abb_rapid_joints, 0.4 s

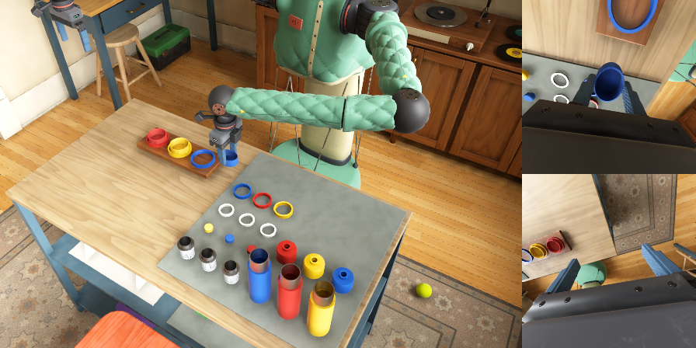R joints 114 61 -102 90 -78 100 -151, 781 -497 327, 0 0 -100, 0 -100 0, 110. L joints 91 39 -93 106 90 -88 -18, 734 105 109, 0 1 -100, -100 -9 0, 47. Torso joints 560. Base. Camera 1510 827 1080, -56 -43 -71, -60 80 -1
T_ROB_R: MoveAbsJ [114.0,60.9,-101.5,89.8,-78.4,99.9,-151.3], vmax, fine, tool0;
T_ROB_R: g_MoveTo 110.0;
T_ROB_L: MoveAbsJ [91.3,38.7,-93.3,106.0,90.5,-87.7,-17.6], vmax, fine, tool0;
T_ROB_L: g_MoveTo 47.3;
Set_torso [560.1];
Set_base [0.0,0.0,0.0];

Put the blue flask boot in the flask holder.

T_ROB_R: MoveAbsJ [113.9,61.0,-101.6,90.0,-78.5,99.8,-151.2], vmax, fine, tool0;
T_ROB_L: MoveAbsJ [90.1,29.8,-93.3,102.6,89.6,-86.9,-12.0], vmax, fine, tool0;
T_ROB_L: g_MoveTo 42.8;
Set_torso [562.8];
